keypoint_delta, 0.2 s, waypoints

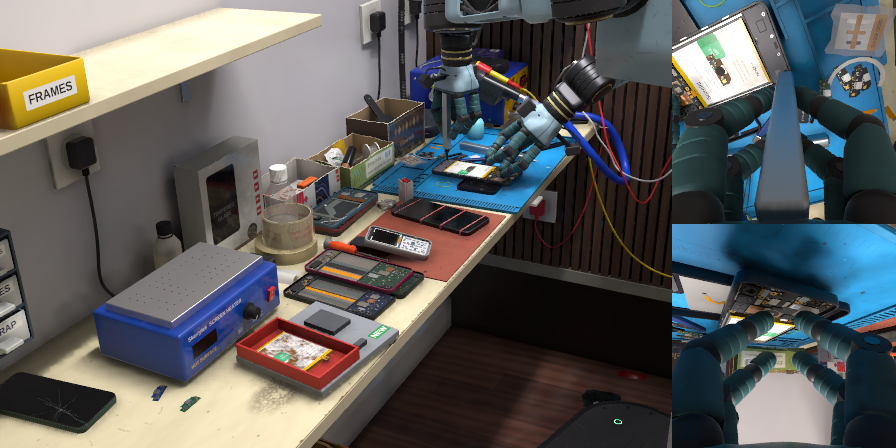R 277 602 1544, -71 70 6, -8 0 -100, 14, tips 19 -15 131, 19 15 131, -19 15 131, -19 -14 131. L 209 570 1652, -1 100 -3, -58 2 81, 7, tips 19 12 130, 19 -10 131, -19 -5 130, -19 6 130. Base. Camera 645, -2 42 91, 100 5 0

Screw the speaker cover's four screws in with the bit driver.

R500506501501502505500502493t501498500i500504501m500500500r500500500 L503506485515499499482499503t499484493i499525486m500520488r500479488 B500500500
